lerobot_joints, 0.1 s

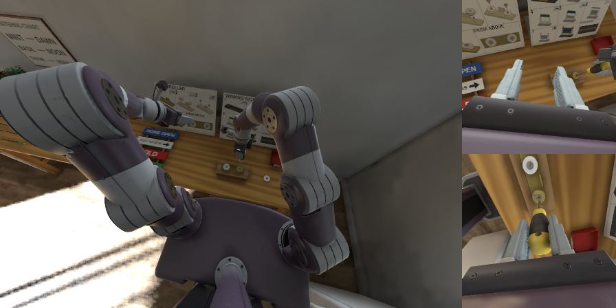R joints -34 44 -5 106 -1 34 130, 408 48 222, 0 -1 -100, 100 -9 1, 31. L joints 37 -3 17 122 63 41 70, 418 298 408, 61 -27 -74, -41 -91 0, 50. Torso joints 774. Base. Camera 9 16 874, 51 10 -86, 20 -98 0
{"right_j1.pos": -34.5, "right_j2.pos": 44.4, "right_j3.pos": -5.0, "right_j4.pos": 106.5, "right_j5.pos": -0.9, "right_j6.pos": 34.0, "right_j7.pos": 130.1, "right_grip.pos": 33, "left_j1.pos": 37.3, "left_j2.pos": -3.4, "left_j3.pos": 16.8, "left_j4.pos": 121.6, "left_j5.pos": 63.2, "left_j6.pos": 41.1, "left_j7.pos": 70.1, "left_grip.pos": 53, "t1.pos": 773.7, "forward.pos": 0.0, "left.pos": 0.0, "turn_left.pos": 0.0}

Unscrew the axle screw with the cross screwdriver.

{"right_j1.pos": -34.4, "right_j2.pos": 44.4, "right_j3.pos": -4.3, "right_j4.pos": 105.6, "right_j5.pos": -0.8, "right_j6.pos": 34.5, "right_j7.pos": 102.9, "right_grip.pos": 23, "left_j1.pos": 37.3, "left_j2.pos": -3.3, "left_j3.pos": 16.8, "left_j4.pos": 121.5, "left_j5.pos": 63.1, "left_j6.pos": 41.1, "left_j7.pos": 70.1, "left_grip.pos": 53, "t1.pos": 773.8, "forward.pos": 0.0, "left.pos": 0.1, "turn_left.pos": 0.0}
